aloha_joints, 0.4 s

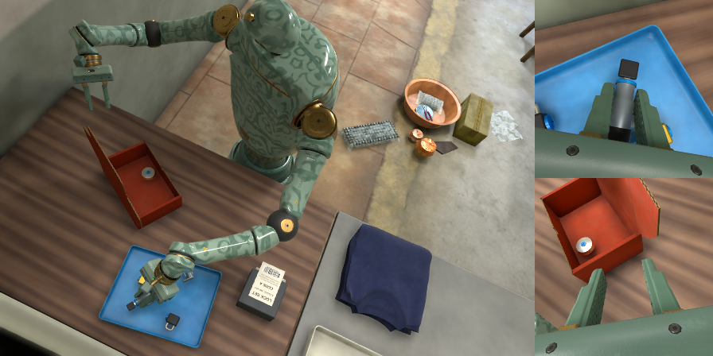R joints 59 43 -23 92 124 -104 -7, 580 -230 203, 25 71 -66, 94 -34 -1, 39. L joints 75 38 -63 63 68 -62 43, 743 339 61, 64 1 -77, 0 -100 -1, 22. Torso joints 260. Base. Camera 746 609 1226, -41 -30 -86, -80 58 18
[1.312, 0.656, -1.099, 1.092, 1.180, -1.088, 0.744, 0.20, 1.037, 0.755, -0.403, 1.608, 2.163, -1.813, -0.119, 0.36, 0.260, 0.000, 0.000, 0.000]

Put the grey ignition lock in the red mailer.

[1.318, 0.783, -1.131, 1.539, 1.189, -1.354, 1.125, 0.00, 1.034, 0.754, -0.403, 1.607, 2.161, -1.812, -0.121, 0.36, 0.261, 0.000, 0.000, 0.000]
